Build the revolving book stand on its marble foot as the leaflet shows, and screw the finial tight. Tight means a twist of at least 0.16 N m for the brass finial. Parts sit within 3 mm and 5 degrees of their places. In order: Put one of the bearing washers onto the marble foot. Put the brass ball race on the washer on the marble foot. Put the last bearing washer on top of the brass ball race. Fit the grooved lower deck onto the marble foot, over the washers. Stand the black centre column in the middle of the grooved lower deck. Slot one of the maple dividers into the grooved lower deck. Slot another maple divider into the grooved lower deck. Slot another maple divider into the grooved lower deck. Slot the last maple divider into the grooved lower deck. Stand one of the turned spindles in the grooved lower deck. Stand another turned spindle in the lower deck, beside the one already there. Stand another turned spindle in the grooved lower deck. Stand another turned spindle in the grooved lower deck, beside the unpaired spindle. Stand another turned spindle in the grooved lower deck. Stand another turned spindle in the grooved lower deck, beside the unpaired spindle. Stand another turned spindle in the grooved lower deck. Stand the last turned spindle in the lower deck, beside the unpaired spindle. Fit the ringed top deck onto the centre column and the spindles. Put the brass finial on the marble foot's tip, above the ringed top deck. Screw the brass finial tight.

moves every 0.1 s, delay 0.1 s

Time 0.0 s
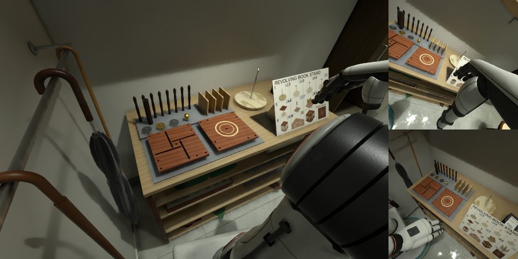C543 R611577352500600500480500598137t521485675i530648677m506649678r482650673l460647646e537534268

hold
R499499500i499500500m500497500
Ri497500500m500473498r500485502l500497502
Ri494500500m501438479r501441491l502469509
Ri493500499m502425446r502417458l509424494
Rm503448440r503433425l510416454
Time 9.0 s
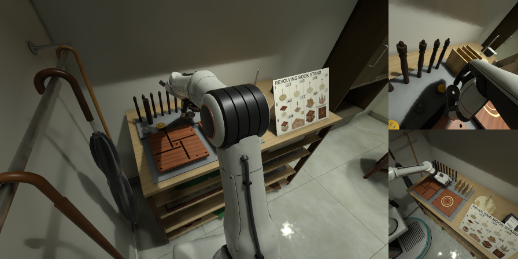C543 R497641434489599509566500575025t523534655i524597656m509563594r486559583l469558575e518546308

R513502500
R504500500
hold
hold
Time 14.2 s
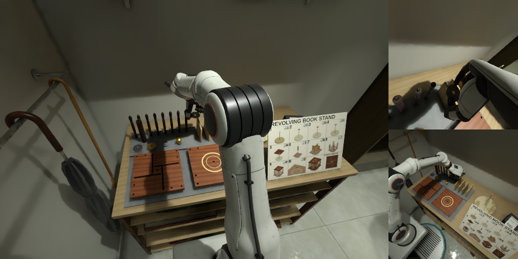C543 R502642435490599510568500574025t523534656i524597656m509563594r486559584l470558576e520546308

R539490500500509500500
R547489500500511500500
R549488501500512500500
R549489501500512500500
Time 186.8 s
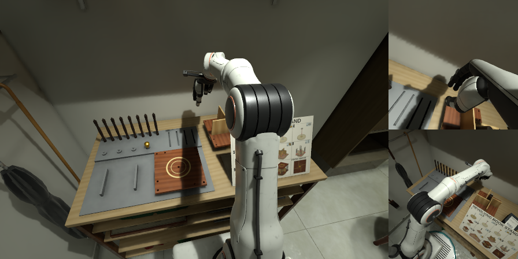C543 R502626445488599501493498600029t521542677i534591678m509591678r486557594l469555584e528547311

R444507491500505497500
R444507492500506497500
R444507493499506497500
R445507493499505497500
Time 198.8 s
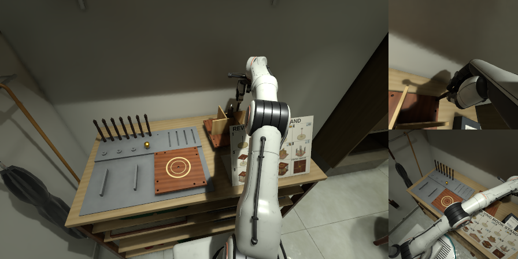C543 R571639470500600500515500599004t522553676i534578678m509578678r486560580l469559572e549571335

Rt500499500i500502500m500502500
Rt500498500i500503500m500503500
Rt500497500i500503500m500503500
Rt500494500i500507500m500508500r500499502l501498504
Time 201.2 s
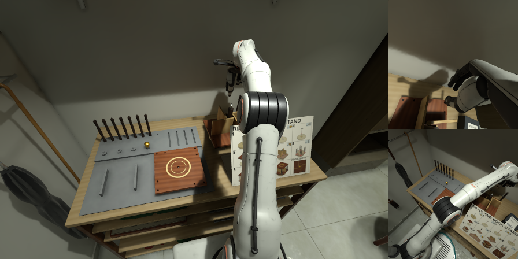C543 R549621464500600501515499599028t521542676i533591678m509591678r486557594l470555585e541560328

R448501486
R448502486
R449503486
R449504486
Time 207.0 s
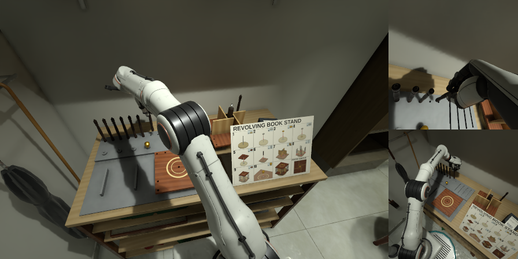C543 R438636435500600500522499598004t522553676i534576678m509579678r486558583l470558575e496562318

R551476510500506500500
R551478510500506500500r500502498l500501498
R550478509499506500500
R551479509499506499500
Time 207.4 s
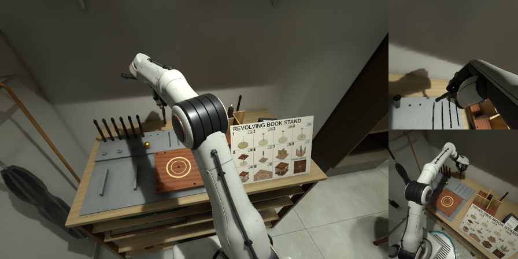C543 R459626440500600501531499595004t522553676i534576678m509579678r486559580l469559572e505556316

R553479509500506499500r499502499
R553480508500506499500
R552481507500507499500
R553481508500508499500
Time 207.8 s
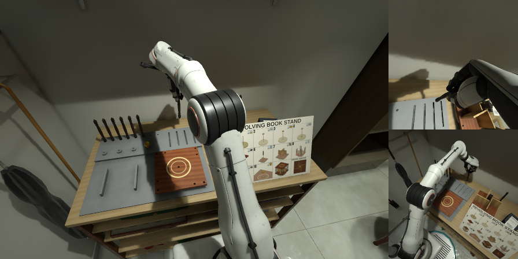C543 R481618444500600500539500592004t522553676i534576678m509579678r486561579l469559572e513553316

R553482508500508500500
R553483507500508500500
R554484507500509499500
R554485506500510499500
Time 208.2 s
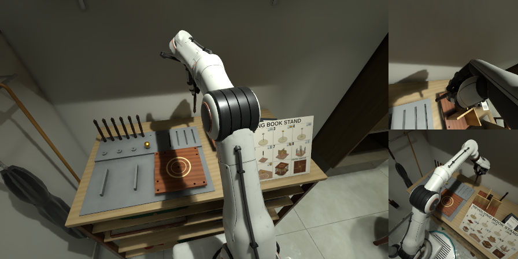C543 R504610448499600500550500587004t522553676i534576678m509579678r485561579l469560572e519552317

R555488507500511499500
R555490507500512499500
R554494507500513499500
R554498507500514499500
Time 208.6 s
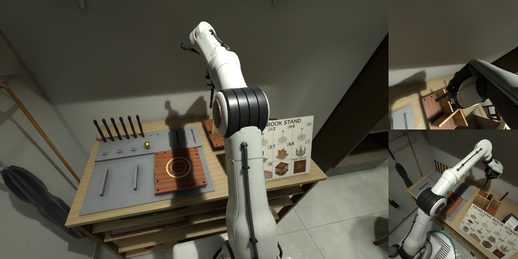C543 R528605451499600500563501577004t522553676i534576678m509579678r485561579l469560572e525554321

R554505508500514499500
R553512508500513499500
R550521508500512499500
R546527508500510499500
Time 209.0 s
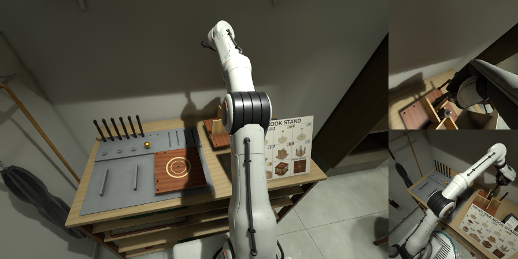C543 R551607455499600500578501563004t522553676i534576678m509579678r485561579l469560572e532561329

R539531507501507499500
R533531506501505499500
R524526504
R516518503
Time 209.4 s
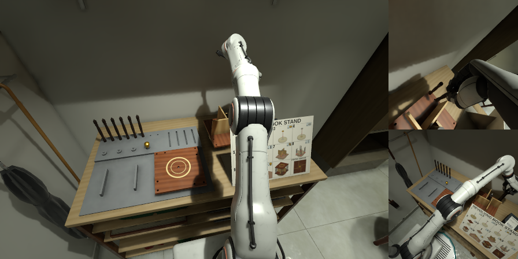C543 R569620459500600499585501553004t522553676i534576678m509579678r485561579l469560572e538568335

R508508500
hold
hold
hold
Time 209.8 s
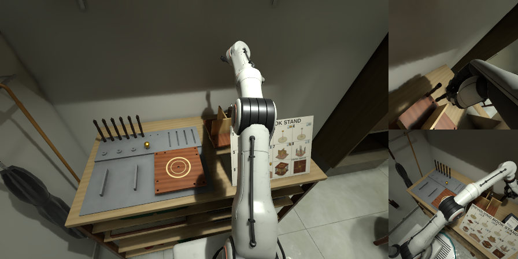C543 R574625460500600500585500552004t522553676i534576678m509579678r485561579l469560572e539569335

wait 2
R500499499
R499499499
hold
R499499499
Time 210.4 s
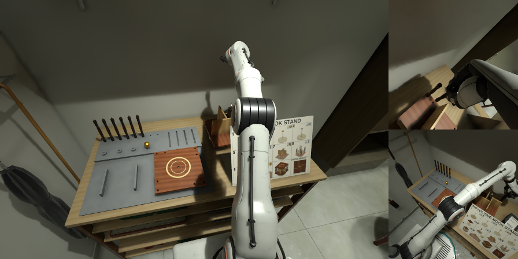C543 R573625460500600500585500552004t522553676i534576678m509579678r485561579l469560572e539569335

hold
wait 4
R501505498
R502511498
R502513498
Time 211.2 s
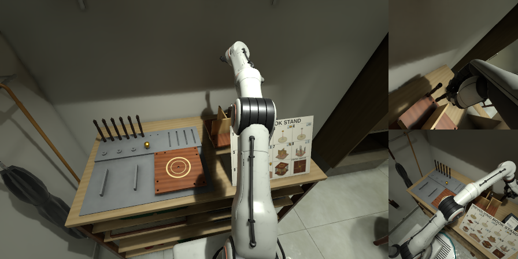C543 R573626460500600500585500553004t522553676i534576678m509579678r485561579l469560572e539568335

R501510499
R500505499
hold
hold
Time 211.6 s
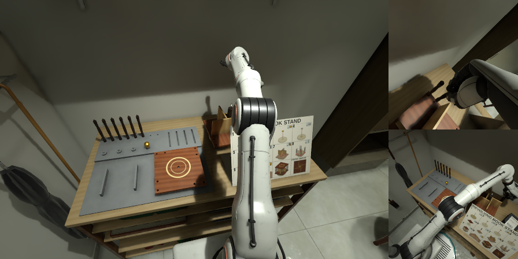C543 R574631460500600500585500552004t522553676i534576678m509579678r485561579l469560572e539568335

hold
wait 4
R499505499
R498511499
R498512499
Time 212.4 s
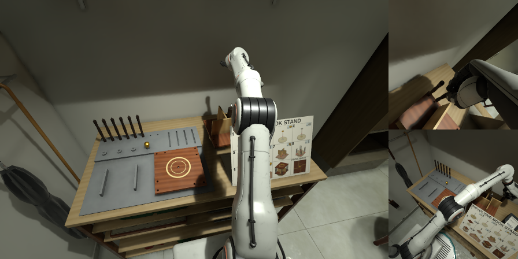C543 R574632460500600500585500552004t522553676i534576678m509579678r485561579l469560572e539568335

R499508498
R499505498
R499505499t500510497i499496499
R499505498
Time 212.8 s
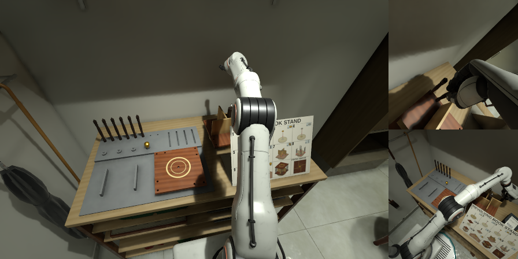C543 R573637460500600500585500552004t522553676i534576678m509579678r485561579l469560572e539568335

R498505498
hold
hold
hold
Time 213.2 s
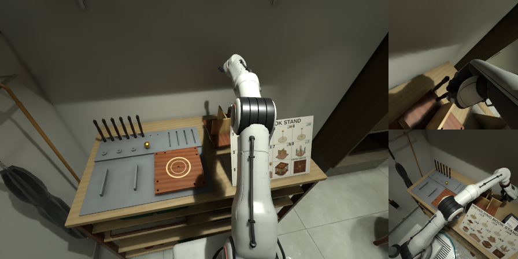C543 R573639460500600500585500552003t522553676i534576678m509579678r485561579l469560572e539568335

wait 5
Rt500505499i499498499m500497499
Rt501500500i500499500m500499500
Rt500499500i500501500m500501500
Rt500499500i500502500m500502500
Rt500498500i500503500m500503500
Rt500497500i500503500m500503500
Rt500494500i500510500m500507500r500498505l501498505
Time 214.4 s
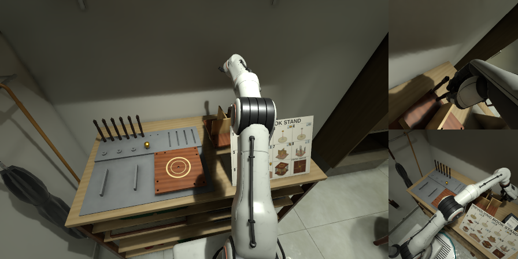C543 R573639460500600500585500552008t522550677i534578678m509582678r485561579l469560572e539568335

Rt500496500m500505500l500498505
Ri500506500r500498509l501497508
Rr500498507l500499505
Rr500500505l500501504
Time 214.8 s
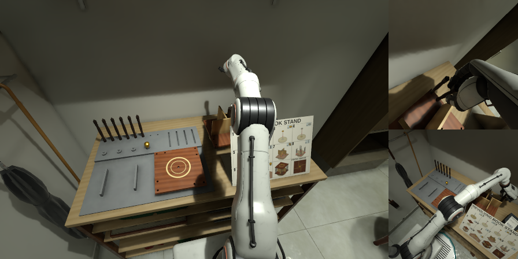C543 R573639460500600500585500552021t522546677i534587678m509587678r486559586l469557578e539568335

Rr500500503l501500502
Rr500500503l501500502
hold
Rr500499502l501499502
hold
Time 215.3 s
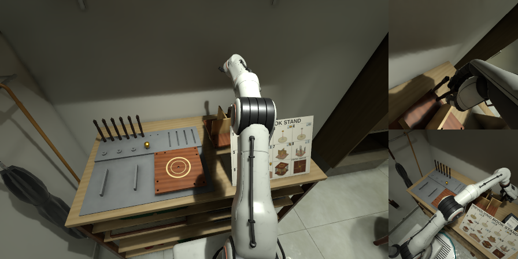C543 R573639460500600500585500552021t522545677i534587678m509587678r486557593l469556583e539568335

hold
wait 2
R500486498t500496500i500504500m500504500
R500473499
R500468499
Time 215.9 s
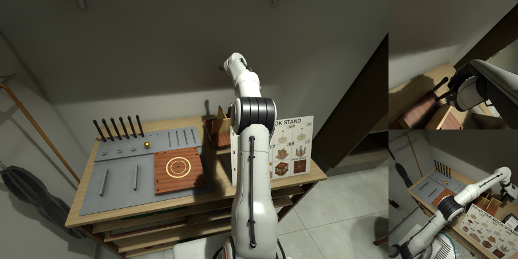C543 R573635459500600500585500552025t522543677i534590678m509590678r486557594l470555584e539568334

R500473499500499500500
R495478498500496500500
R488483496500494500500
R473487493500493500500
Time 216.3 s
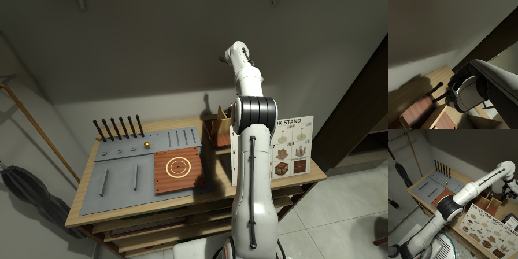C543 R571624459500600500583500556029t522541677i534591678m509591678r486557594l470555584e539567334

R460490489500492500500
R451492488500491500500
R448495487500491500500
R447498488499491500500
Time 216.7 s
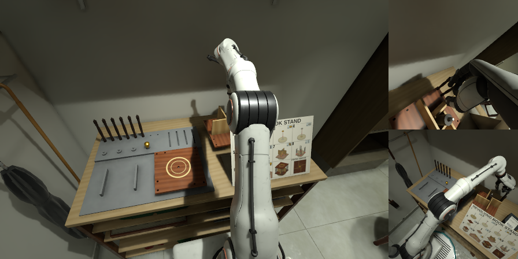C543 R554621455501600501575499566029t522541677i534591678m509591678r486557594l470555584e534559327

R448500489499491501500
R448501489500491501500
R448502489500492501500
R448503489500491501500
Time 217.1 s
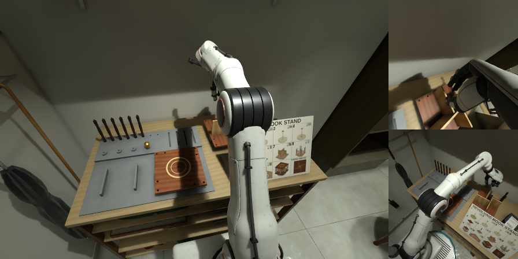C543 R531621450501600500566499575029t522541677i534591678m509591678r486557594l470555584e527553320

R449504490500491501500
R449504490500491501500
R448504490499491501500
R449504491499491501500
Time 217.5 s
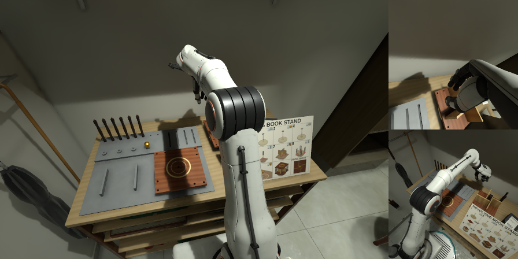C543 R508623446501600500555499583029t522541677i534591678m509591678r486557594l470555584e521551316

R449506491500491501500
R449506491500491501500
R449505491500491501500
R449505491500491501500
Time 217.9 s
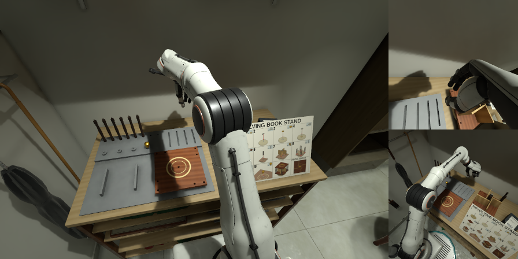C543 R485626443501600500543500590029t522541677i534591678m509591678r486557594l470555584e514552315

R448506490500491501500
R449506491500491501500
R450505491500491501500
R449505491500491501500
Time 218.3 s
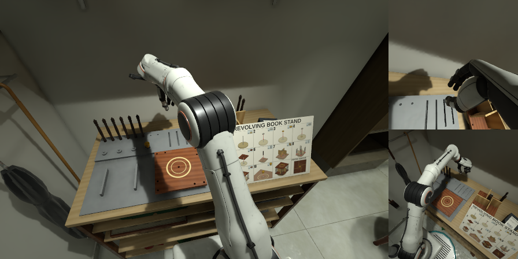C543 R462629439501600500531500595029t522541677i534591678m509591678r486557594l470555584e507555315

R449505490500492501500
R449505490500493501500
R450505491501494501500
R454504492501495501500
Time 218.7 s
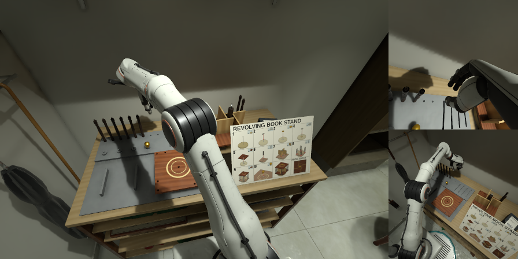C543 R439631435501600500519500598029t522541677i534591678m509591678r486557594l470555584e498560317

R458503492500496501500
R468502493
R478501495
R489499498
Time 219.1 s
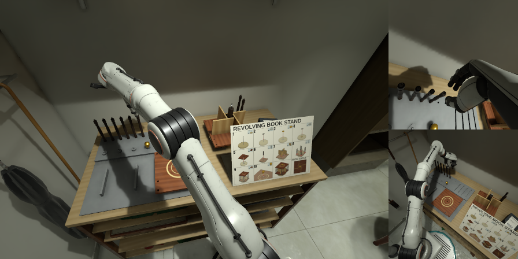C543 R423633432501600500515500599029t522541677i534591678m509591678r486557594l470555584e489568319

R497499499
hold
hold
hold
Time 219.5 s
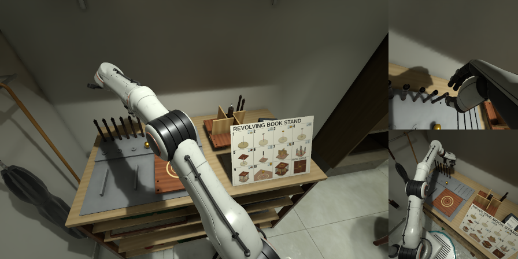C543 R420633432501600500515500599029t522541677i534591678m509591678r486557594l470555584e487570319

hold
R503498499
hold
hold
hold
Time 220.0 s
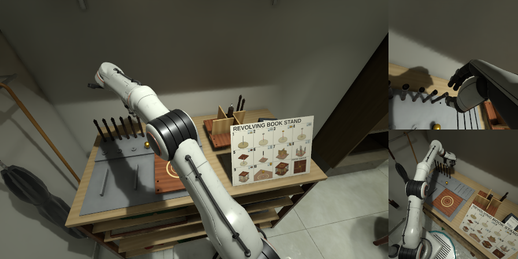C543 R421633432500600500515500599029t522541677i534591678m509591678r486557594l470555584e488569319

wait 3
R502508499
R502517499
R501523499
R501523499t500504500i499496500m500497500
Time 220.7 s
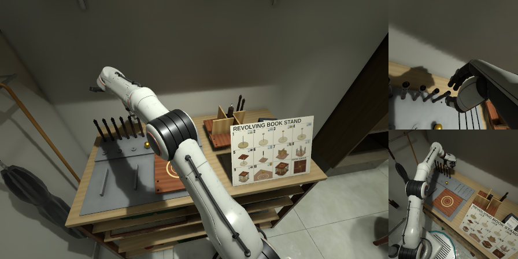C543 R421638432501600500515500599029t522541677i534591678m509591678r486557594l470555584e488569319

R501522499t500507500i499494500m500494500
R501519499i500493500
R501511499t500505500i500493500m500494500
Rt500505500i500493500m500494500
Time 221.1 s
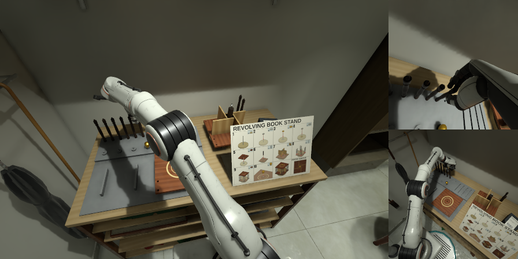C543 R421648432501600500515500599016t522548677i534585679m509586678r486557594l470555584e487571320

Rt500505500i500493500m500494500
Rt499505500i500493500m500494500
Rt500501499i500497499m500499499
Rt500505498i499497498m500498498r500500499
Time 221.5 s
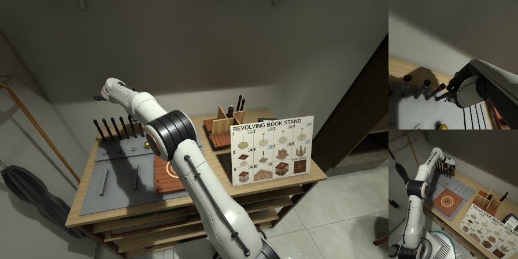C543 R421648432501600500515500599006t521551677i534577679m509580679r486557594l470555584e487571320

Rt501509497i499497498m500497498r500500496l500501497
Rt501511497i499496499m500495498l501501496
R502497499i499496499r500500496
R502491499i499495498r500500496l501501497
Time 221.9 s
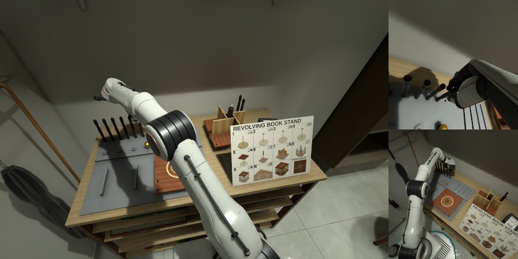C543 R421648432501600500515500599004t522553676i534577678m509580678r486557590l470556581e487571320

R501484499m500494498r500500496l501501497
R501479500r500501496l500501497
R504479499r500501496l500501497
R515479498
